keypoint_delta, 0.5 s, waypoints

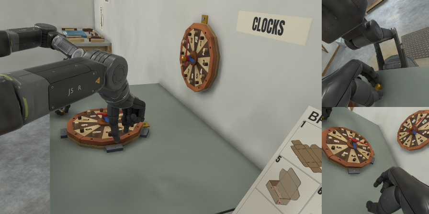R -84 331 595, 0 100 0, 31 0 95, 23, tips 15 20 125, 15 73 125, 7 43 74, -10 40 66, -21 39 60. L -370 441 948, 0 100 0, 62 0 78, 12, tips 15 -31 124, 24 -58 125, 6 -57 125, -10 -41 66, -21 -39 59. Base. Camera 455, 2 39 92, 100 -5 0

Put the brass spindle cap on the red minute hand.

R500500500499500496501500504t500500500i500500500m500501499r500500500l500500500 L500494500493500491508500509t501489497i499504499m500505499r500500497l501500497 B500500500
